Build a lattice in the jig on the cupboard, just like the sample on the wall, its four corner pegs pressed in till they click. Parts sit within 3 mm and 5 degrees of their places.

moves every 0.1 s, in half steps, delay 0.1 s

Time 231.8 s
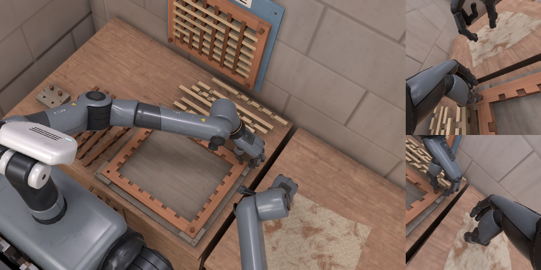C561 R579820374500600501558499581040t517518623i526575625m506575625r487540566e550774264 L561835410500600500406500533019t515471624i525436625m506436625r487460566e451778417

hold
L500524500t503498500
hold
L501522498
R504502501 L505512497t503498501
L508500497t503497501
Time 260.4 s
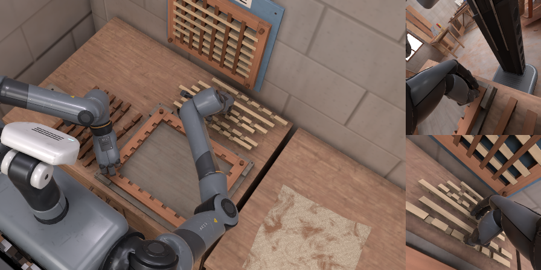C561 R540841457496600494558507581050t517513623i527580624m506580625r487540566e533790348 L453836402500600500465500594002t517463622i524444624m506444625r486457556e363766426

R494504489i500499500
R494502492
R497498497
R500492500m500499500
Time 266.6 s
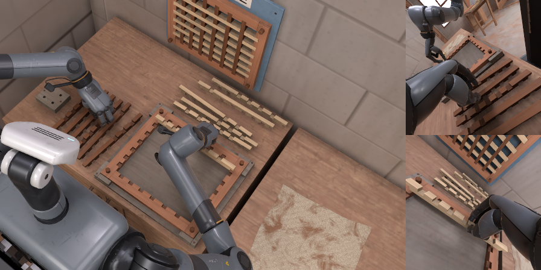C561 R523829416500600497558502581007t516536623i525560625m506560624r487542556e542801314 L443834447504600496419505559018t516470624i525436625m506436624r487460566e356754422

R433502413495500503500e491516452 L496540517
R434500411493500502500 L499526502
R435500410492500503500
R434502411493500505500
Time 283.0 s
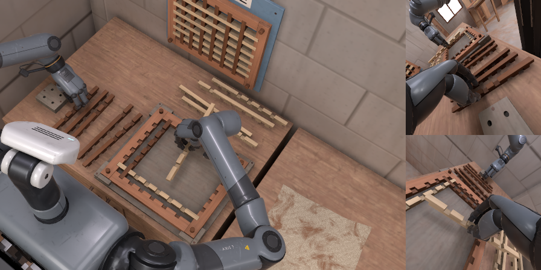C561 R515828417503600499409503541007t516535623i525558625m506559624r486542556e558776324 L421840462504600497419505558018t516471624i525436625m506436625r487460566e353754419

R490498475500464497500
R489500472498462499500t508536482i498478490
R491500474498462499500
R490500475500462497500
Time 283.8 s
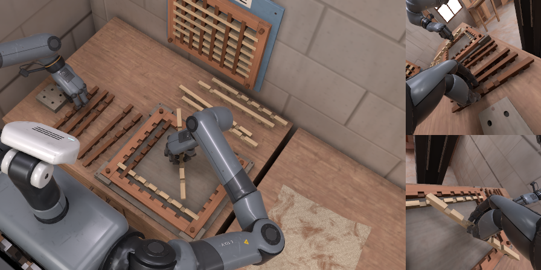C561 R511828406507600502401507485007t517535623i525559625m506559624r486542556e557775328 L421840462504600497419505558018t516471624i525436625m506436625r487460566e353754419

R488498474498464499500
R489500472498462499500e500490513
R491500474500462497500
R491500474500462497500
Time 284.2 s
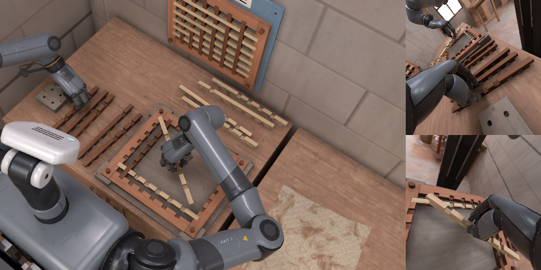C561 R508828400507600504409508458007t517535623i525559625m506559624r486542556e557774330 L421840462504600497419505558018t516471624i525436625m506436625r487460566e353754419

R488500474500462497500
R488498474500462497500
R488498474500462497500
R488502474498464499500
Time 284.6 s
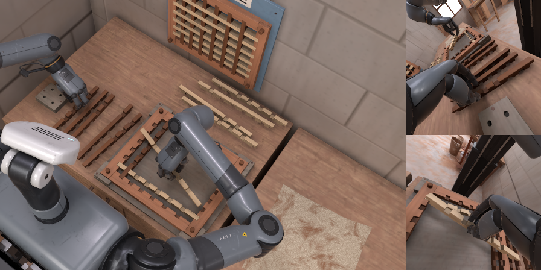C561 R506827395508599507425510435007t517535623i525559625m506559624r486542556e556773332 L421840462504600497419505558018t516471624i525436625m506436625r487460566e353754419

R491508477498466499500
R494520482500474497500
R496532489500486497500
R497524495
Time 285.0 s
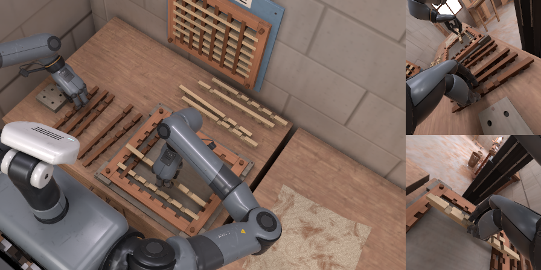C561 R504831390508599508441511420007t517535623i525559625m506559624r486542556e555774333 L421840462504600497419505558018t516471624i525436625m506436625r487460566e353754419

hold
R500500500500500500500
hold
R500502500t506536482i498477489 L500502500
R500512503496496499500 L500508500
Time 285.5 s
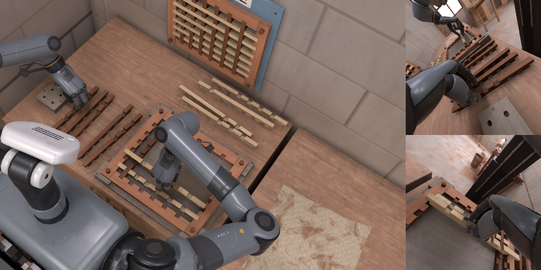C561 R504833390508599508442511419007t517535623i525559625m506559624r486542556e555775333 L421840462504600497419505558018t516471624i525436625m506436625r487460566e353754419

R500520506494494498500 L500514500
R502516504 L500518500500498497500
R503510500 L500518500
R503508497500500500500 L500516500500500500500
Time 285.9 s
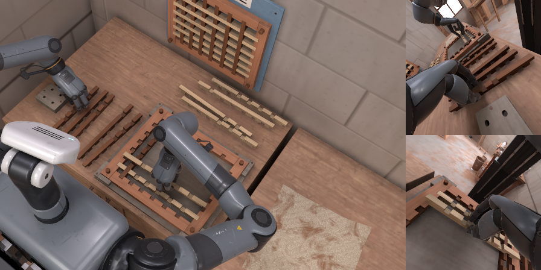C561 R504836391509599505445509417007t517535623i525558625m506559624r486542556e553776335 L421843462505600496418506557018t516471624i525436625m506436625r487460566e354756419

R501508498 L500512500
R499508502 L500508500
R497510500 L500504500
R497510500502500501500
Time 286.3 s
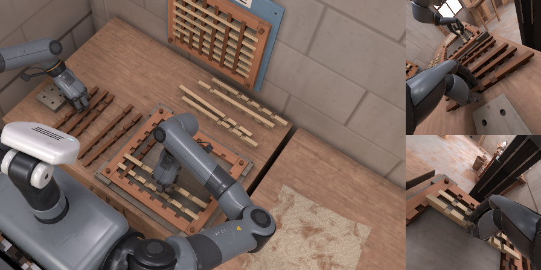C561 R504838391509599505445509417007t517535623i525558625m506559624r486542556e553777335 L421845462505600497419506558018t516471624i525436625m506436625r487460566e354758420

R498508499502500504500
R497506497
R497504495
R495504493 Lm500499500
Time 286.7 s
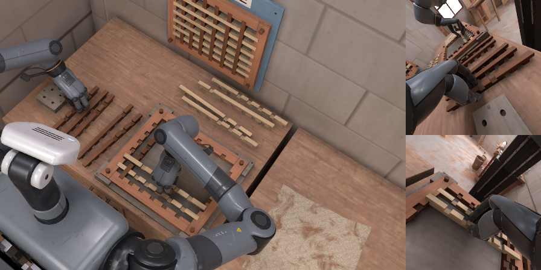C561 R504839390507600506444509417007t517535623i525558625m506558624r486542556e553777334 L421845462505600497419506558018t516471624i525436625m506437625r487460566e354758420

R495504490 Lm500499499
R495504490
R497504492 L500502500
R495504496
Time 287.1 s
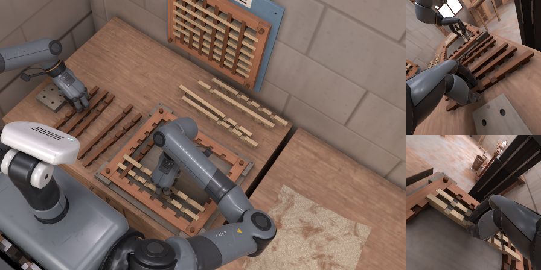C561 R503840389508600506444509418007t517534623i524558625m506558623r486542556e553778333 L421845462505600496419506558018t516471624i525436625m506436624r487460566e354758420

R493504499495500503500 Lm500499501
R495502503488498508500
R500502506484498513500i498479490m500487493
R503502508483500514500e489498522
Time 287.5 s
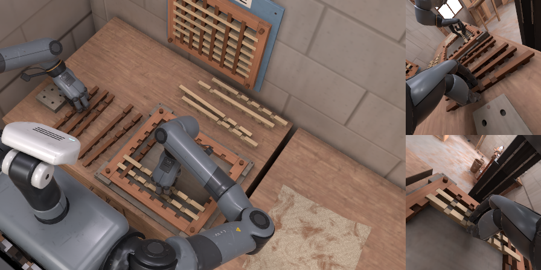C561 R503840389502600499445501417007t517534623i524558625m506558623r486542556e552778336 L421845462505600497419506558018t516471624i525436625m506436624r487460566e354758420

R503502508484500513500e491488526
R503500505e498482517 Lm500499501
R500500500501500498500e506486502
Re507490498 Lm500499501
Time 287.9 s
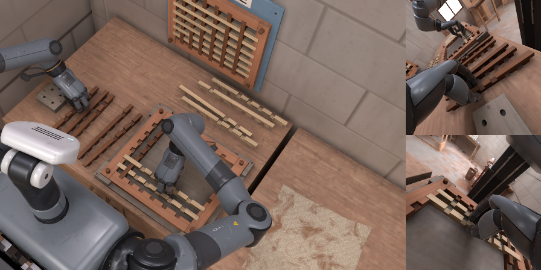C561 R504841390498600493445493417007t517534623i524558625m506558623r486542556e551776339 L421845462505600497419506558018t516471624i525436625m506436625r487460566e354758420

R500500500
hold
hold
hold
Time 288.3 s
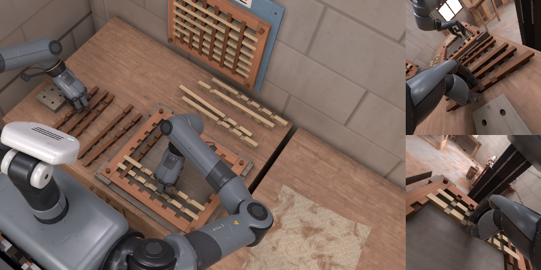C561 R504841390498600493445494417007t517534623i525558625m506558623r486542556e552775339 L421845462505600497419506558018t516471624i525436625m506436625r487460566e354758420

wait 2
R503498500
Lm500500499
hold
R500500500
Rt505536482
R500502500502500501500t502520493i499488496m500493497 Lt500493500i500505500m500504501
Rt501500500i500499500m500499500
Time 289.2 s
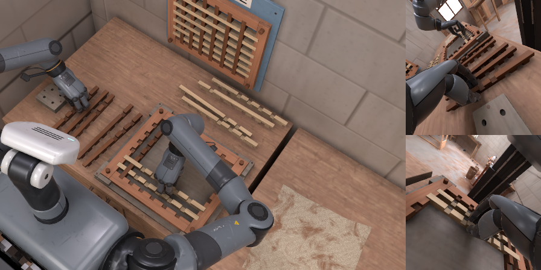C561 R504841390498600493445494417007t517534623i525558625m506558623r486542556e552775339 L421845462505600497419506558018t516470624i525436625m506436624r487460566e354758420

R500502500503500500500t500499500i500501500m500501500 Lt500493500i499505500
R500504500t500499500i500501500m500501500 Lt501497499i500501500m500501500
Rt500499499i500502499m500502499 Lt502483494i499508497m500507497r500499499
R502504501t500498500i500502500m500503500 Lt504470486i499515494m500514493r500500497
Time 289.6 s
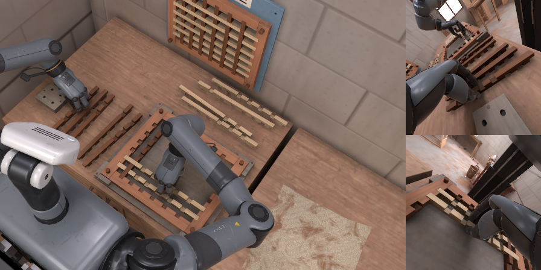C561 R504841390498600495445495417012t517532624i525561625m506560624r486542556e552775338 L421845462505600497419506558011t516466624i525439625m506439625r487460566e354758420

R502502501t500497500i500504500m500505500 L500496500t506461479i498521491m500519490
R500498500i500503500 L500484500t506462480r500500497e499480502
R500488500500502500500i500501500m500505501 L500460500r500500497
R502470501 L501434498r500500497
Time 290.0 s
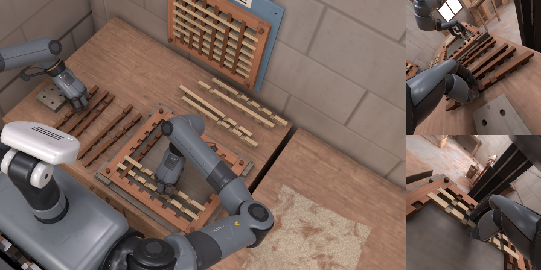C561 R504841390498600495444494417018t517529623i525564625m506563623r486542556e552775338 L421843462505600497419506558008t516464623i525440625m506439624r487460563e354754420

R508460507500510500500i500501500m500500501r500499503 L518428489r500500497
R515464516500524500500i500500499m500498500r500498506 L543438474502500501500
R526476525502534501500t500501500m500498500r500498507 L571460461502500504500i498521491r500499497
R529490528500538503500r500499506 L589482452503500505500
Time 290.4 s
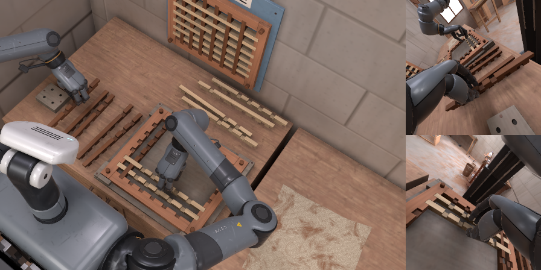C561 R506833392497600495435495424019t517529623i525564625m506564624r487541560e555772336 L427829459504600498418504558007t516464623i525440625m506439624r487460559e353747419

R529500528499538502500r500500504 L597496449505498504500
R528502529500538500500r500500503 L598500447505498504500r500499499
R525500529500538500500e508496488 L597500446505500504500
R526500528502538501500e509494487 L595498445505500504500e539540528
